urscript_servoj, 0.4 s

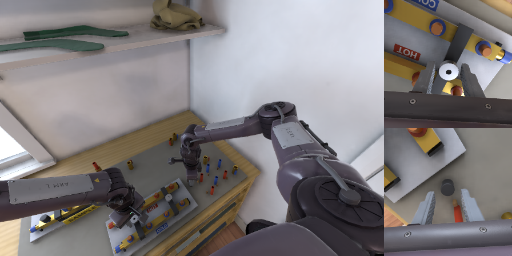R joints 73 51 -104 89 -62 -11 68, 460 -281 65, 0 0 -100, 86 -51 0, 40. L joints 97 -3 -139 87 -41 10 -161, 439 7 78, 0 0 -100, -32 95 0, 40. Torso joints 857. Base. Camera 125 -51 765, 61 -42 -67, -57 -82 0
servoj([1.2779, 0.8854, -1.8217, 1.5571, -1.0856, -0.1834, 1.1870]) # right
rq_move(163) # right
servoj([1.7001, -0.0508, -2.4220, 1.5153, -0.7208, 0.1687, -2.8019]) # left
rq_move(163) # left
set_torso([0.857])
set_base([0.000, 0.000, 0.0000])

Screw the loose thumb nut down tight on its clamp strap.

servoj([1.2799, 0.8876, -1.8210, 1.5597, -1.0879, -0.1826, 1.1875]) # right
servoj([1.5553, 0.0776, -2.1945, 1.4788, -0.9470, 0.0327, -2.0224]) # left
set_torso([0.855])
set_base([0.000, 0.000, -0.0001])
